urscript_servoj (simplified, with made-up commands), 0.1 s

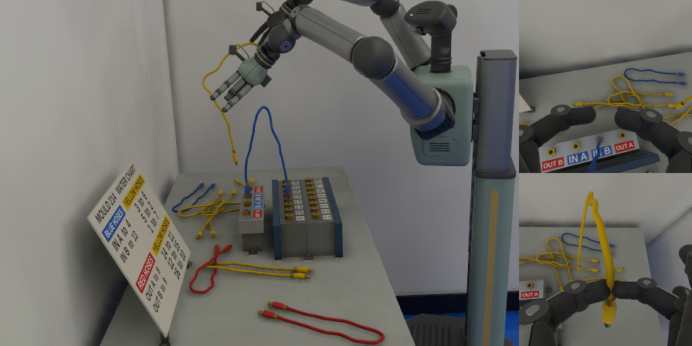R joints 153 -5 -117 64 -73 31 -129, 627 39 505, 67 0 -74, 23 -95 21, 0, tips 0 -5 129, 23 78 145, 0 13 128, -23 78 145. L joints 150 51 -119 102 -71 5 -131, 637 325 402, 71 0 -71, 0 -100 0, 16, tips 0 18 129, 23 -102 129, 0 -16 131, -23 -101 131. Torso joints 621. Base. Camera 42 2005 726, 28 -91 -30, -96 -28 -5
right: servoj([2.6718, -0.0930, -2.0344, 1.1155, -1.2789, 0.5411, -2.2588])
right: rq_move(255)
right: set_thumb([0.000, -0.005, 0.129])
right: set_index([0.023, 0.078, 0.145])
right: set_middle([0.000, 0.013, 0.128])
right: set_ring([-0.023, 0.078, 0.145])
left: servoj([2.6212, 0.8977, -2.0786, 1.7761, -1.2437, 0.0947, -2.2880])
left: rq_move(222)
left: set_thumb([0.000, 0.018, 0.129])
left: set_index([0.023, -0.102, 0.129])
left: set_middle([0.000, -0.016, 0.131])
left: set_ring([-0.023, -0.101, 0.131])
set_torso([0.621])
set_base([0.000, 0.000, 0.0000])

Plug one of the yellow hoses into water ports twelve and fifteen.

right: servoj([2.7507, -0.0227, -2.0059, 1.2767, -1.2897, 0.6190, -2.1120])
right: set_thumb([0.000, 0.012, 0.115])
right: set_middle([0.000, -0.011, 0.112])
left: servoj([2.6695, 0.9264, -2.0562, 1.8937, -1.2969, 0.0990, -2.2049])
left: rq_move(221)
left: set_index([0.023, -0.103, 0.129])
left: set_middle([0.000, -0.017, 0.131])
left: set_ring([-0.023, -0.103, 0.129])
set_base([0.000, 0.000, -0.0003])
